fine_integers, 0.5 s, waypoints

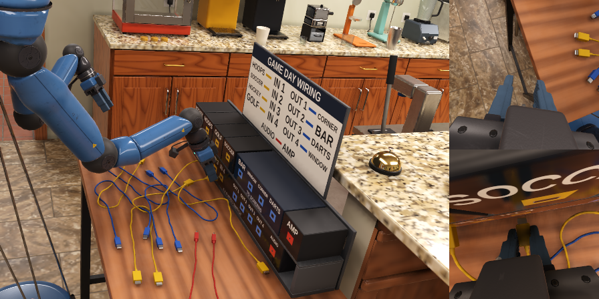R 651 -10 862, 42 0 -91, -1 -100 0, 20. L 383 440 922, 52 -29 -81, -46 -89 2, 34. Base. Camera 76 -1300 1662, 38 81 -44, 92 -36 14
65064,-968,86156,30630,-70,6818,1984,38299,43972,92153,27590,-6539,8935,3383,0,0,0

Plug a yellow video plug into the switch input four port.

65294,-1166,86089,30624,-87,6811,0,38312,43975,92146,27590,-6538,8933,3383,-10,5,1
